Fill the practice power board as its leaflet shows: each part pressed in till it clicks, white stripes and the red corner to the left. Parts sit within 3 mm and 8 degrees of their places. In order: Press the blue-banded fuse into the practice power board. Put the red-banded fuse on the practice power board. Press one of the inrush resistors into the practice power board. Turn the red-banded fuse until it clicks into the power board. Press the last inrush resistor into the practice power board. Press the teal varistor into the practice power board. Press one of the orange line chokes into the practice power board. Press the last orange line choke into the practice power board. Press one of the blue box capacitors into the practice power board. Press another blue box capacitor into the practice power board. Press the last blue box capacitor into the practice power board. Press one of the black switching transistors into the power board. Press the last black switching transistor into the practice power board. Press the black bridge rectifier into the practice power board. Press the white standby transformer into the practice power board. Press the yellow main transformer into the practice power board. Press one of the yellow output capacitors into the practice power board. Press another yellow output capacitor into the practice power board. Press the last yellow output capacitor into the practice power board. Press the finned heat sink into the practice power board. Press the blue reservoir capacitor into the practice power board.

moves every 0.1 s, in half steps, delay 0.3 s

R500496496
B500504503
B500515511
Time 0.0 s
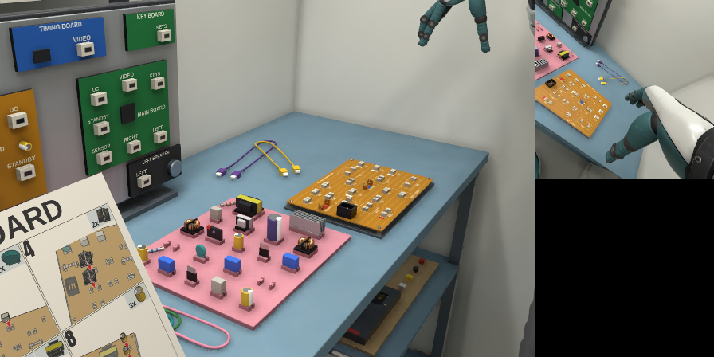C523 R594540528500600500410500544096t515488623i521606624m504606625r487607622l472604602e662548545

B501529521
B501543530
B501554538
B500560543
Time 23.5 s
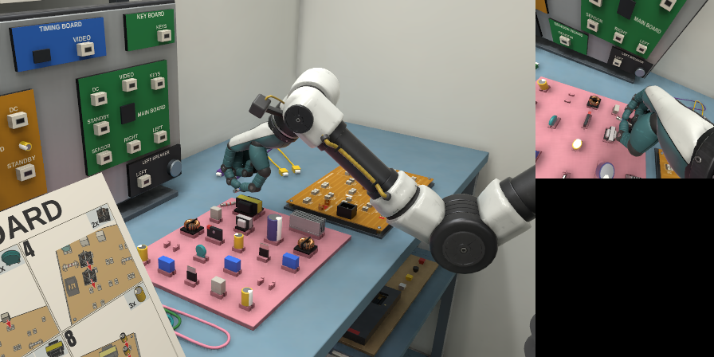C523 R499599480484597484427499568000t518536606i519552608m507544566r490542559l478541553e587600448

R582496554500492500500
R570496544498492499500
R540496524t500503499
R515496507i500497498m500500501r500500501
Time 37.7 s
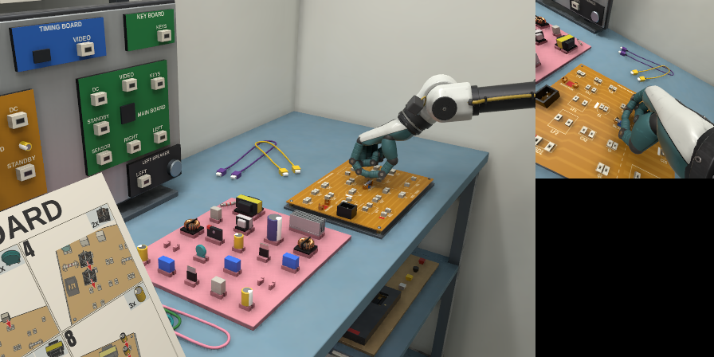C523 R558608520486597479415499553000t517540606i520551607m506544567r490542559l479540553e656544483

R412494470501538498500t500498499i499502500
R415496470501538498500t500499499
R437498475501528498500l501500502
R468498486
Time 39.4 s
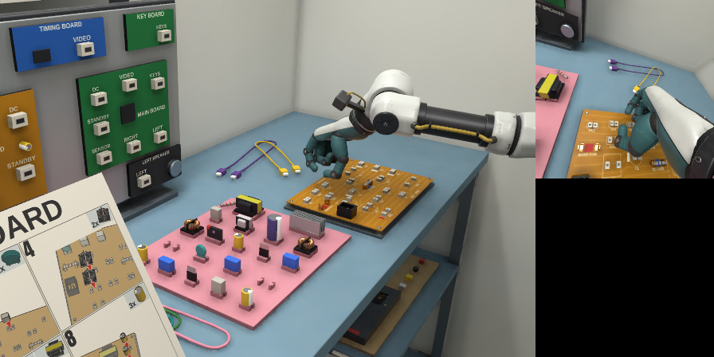C523 R532605512480597487442499581011t517529607i518565608m506543574r490540566l479539560e629564463

Re502530523
Re503532524
Re502530525
Re502530525
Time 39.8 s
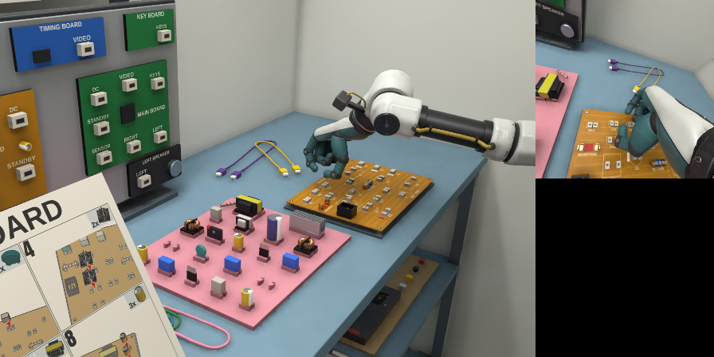C523 R532605512480597487441499581011t517529607i518565608m506543574r490540566l479539560e630570466

Re501528527
Re501528527
Re501526527
Re499524528
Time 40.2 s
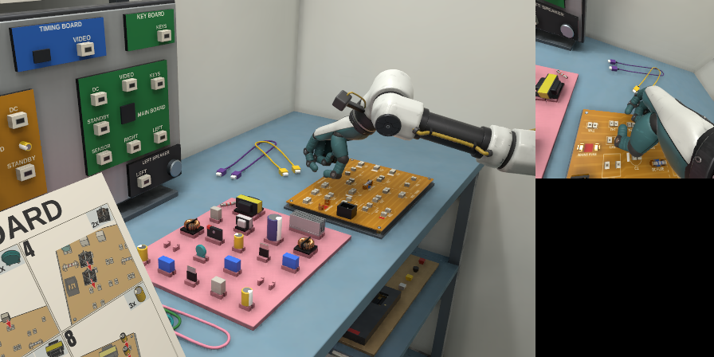C523 R532605512480597487442499581011t517529607i518565608m506543574r490540566l479539560e631577470

Re501524530
Re499520528
Re501516524
R500496500e502510520
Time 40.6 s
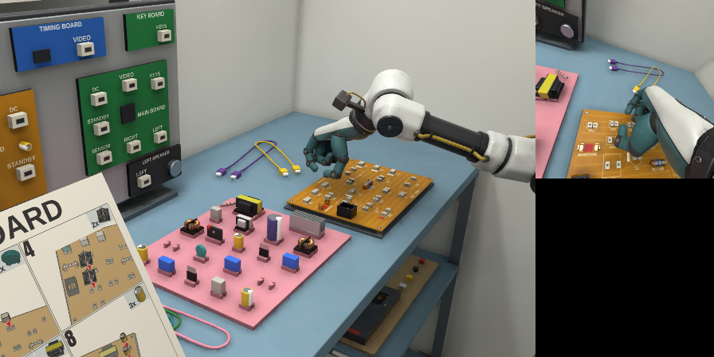C523 R532605512480597487442499581011t517529607i518565608m506543574r490540566l479539560e631583475

Re501508514
R501498498
R501498496
hold
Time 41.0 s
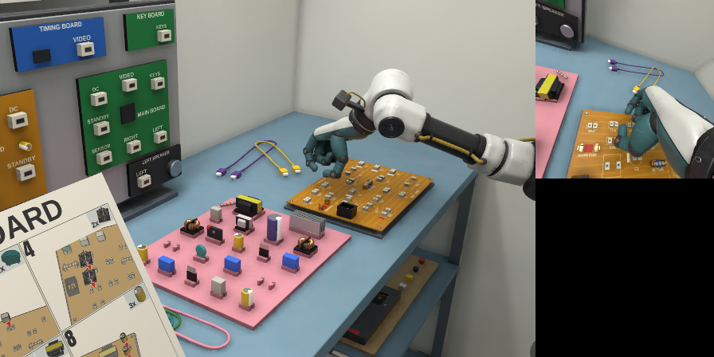C523 R532605512480597487441499581011t517529607i518565608m506543574r490540566l479539560e631586479

hold
hold
hold
R501498498
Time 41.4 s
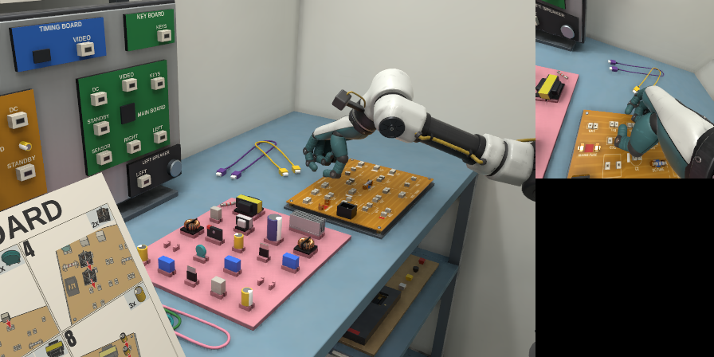C523 R532605512480597487441499581011t517529607i518565608m506543574r490540566l479539560e631586479

R497498497500502500500
R471498491500514500500
R439498479500528497500
R417498469500536497500
R412498465501540496500
R411498466501540498500
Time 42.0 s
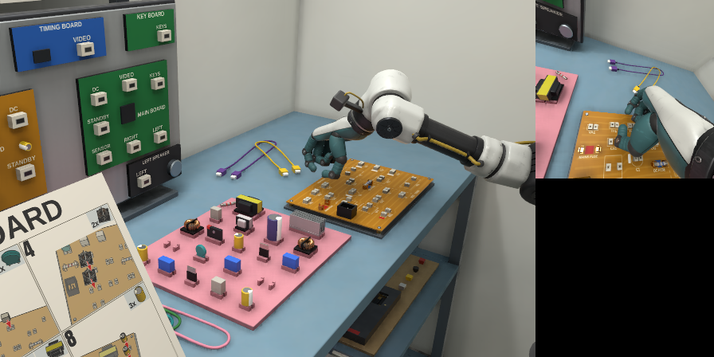C523 R529605511479597488447499585011t517529607i518565608m506543574r490540566l479539560e620591471

R411498466501540498500
R411498466501540498500
R411498466503540497500
R417500469503538497500
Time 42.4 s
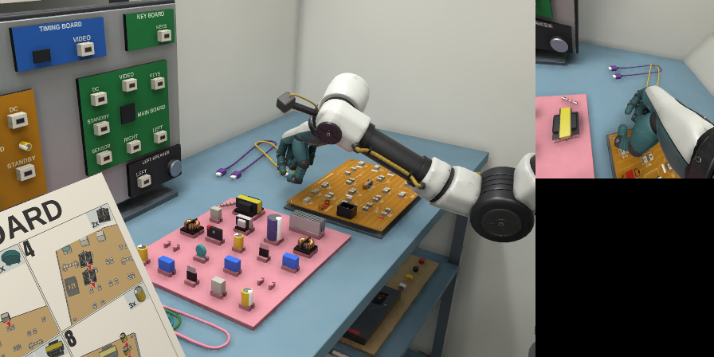C523 R511606505479597493471501596011t517529607i518565608m506543574r490540566l479539560e593590452

R424504472501534498500
R443516478500526500500
R472532487502514501500
R495534493
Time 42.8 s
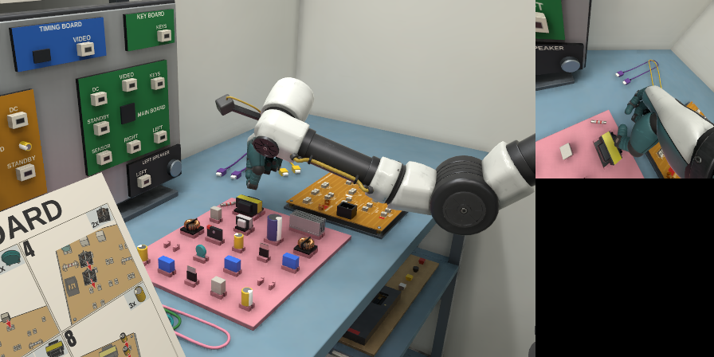C523 R491607499480598499501501600011t517529607i518565608m506543574r490540566l479539560e573577442

hold
R501498498
R501496498500500500500
hold
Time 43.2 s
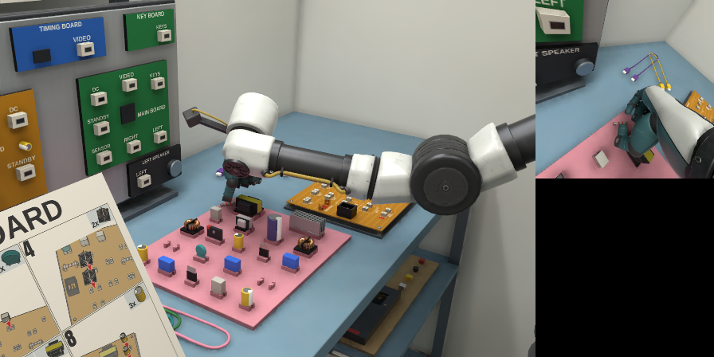C523 R487612498479598501507500600011t517529607i518565608m506543574r490540566l479539560e570573440

hold
hold
hold
hold
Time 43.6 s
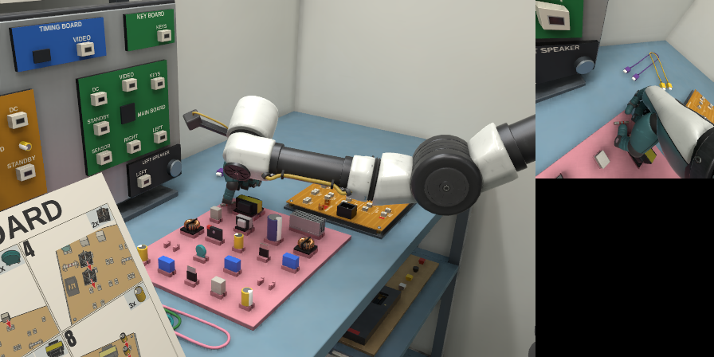C523 R487612498479598501507501600011t517529607i518565608m506543574r490540566l479539560e570572440

R504496498
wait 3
R501498498
R501504498
R501514498
R503522497
